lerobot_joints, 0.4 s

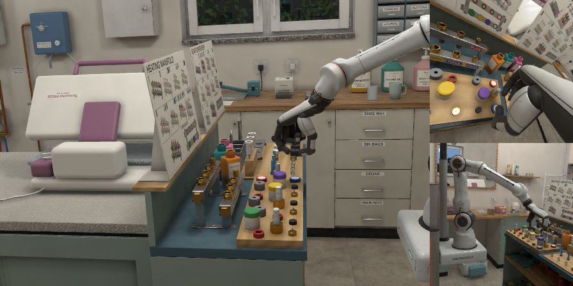R joints 30 -14 129 -8 32 -8, 481 -220 981, 0 0 -100, 86 -51 0, 15, tips 24 40 155, 25 92 156, 9 62 105, -14 57 94, -30 56 85. Torso joints 441. Base. Camera 450 1349 1435, 17 -95 -25, -98 -17 -5
{"j1.pos": 30.2, "j2.pos": -13.6, "j3.pos": 129.4, "j4.pos": -8.2, "j5.pos": 31.6, "j6.pos": -7.7, "grip.pos": 11, "thumb_x.pos": 24.0, "thumb_y.pos": 40.4, "thumb_z.pos": 154.5, "index_x.pos": 24.6, "index_y.pos": 92.4, "index_z.pos": 156.2, "middle_x.pos": 8.6, "middle_y.pos": 61.9, "middle_z.pos": 105.3, "ring_x.pos": -13.9, "ring_y.pos": 57.0, "ring_z.pos": 93.7, "little_x.pos": -30.0, "little_y.pos": 55.7, "little_z.pos": 85.0, "t1.pos": 441.5, "forward.pos": 0.0, "left.pos": 0.0, "turn_left.pos": 0.0}

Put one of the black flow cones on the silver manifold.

{"j1.pos": 22.3, "j2.pos": -12.9, "j3.pos": 130.6, "j4.pos": -38.9, "j5.pos": 36.2, "j6.pos": 36.7, "grip.pos": 11, "thumb_x.pos": 23.9, "thumb_y.pos": 40.5, "thumb_z.pos": 154.5, "index_x.pos": 24.4, "index_y.pos": 92.5, "index_z.pos": 155.9, "middle_x.pos": 8.5, "middle_y.pos": 62.4, "middle_z.pos": 105.3, "ring_x.pos": -14.8, "ring_y.pos": 57.0, "ring_z.pos": 94.1, "little_x.pos": -29.7, "little_y.pos": 55.5, "little_z.pos": 85.0, "t1.pos": 441.4, "forward.pos": 0.1, "left.pos": -0.1, "turn_left.pos": 0.0}
